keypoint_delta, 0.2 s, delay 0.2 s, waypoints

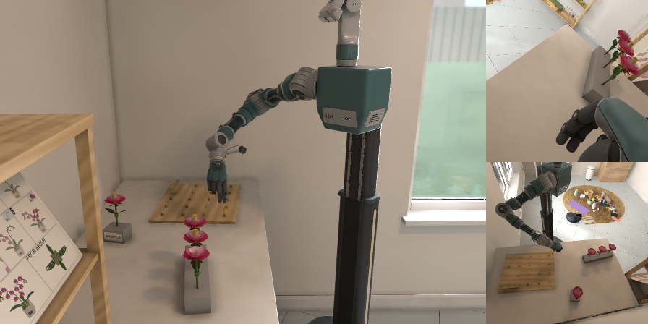R -82 607 1586, 0 100 -2, 6 -2 -100, 22, tips 15 28 125, 24 65 125, 6 66 125, -10 40 66, -21 39 60. Base. Camera 727, 0 28 96, 100 0 0

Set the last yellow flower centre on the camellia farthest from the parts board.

R509534570496500506507501499t500501500i500500500m500499500r500500499l501500499 B500500500
